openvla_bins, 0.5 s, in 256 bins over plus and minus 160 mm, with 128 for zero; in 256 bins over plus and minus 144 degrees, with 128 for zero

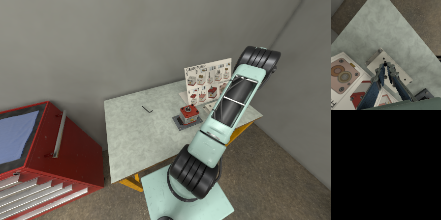R 474 -70 813, 0 64 77, -11 76 -64, 10. Base. Camera 662, 0 -65 -76

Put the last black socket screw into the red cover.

61 124 72 128 116 114 0 128 128 128
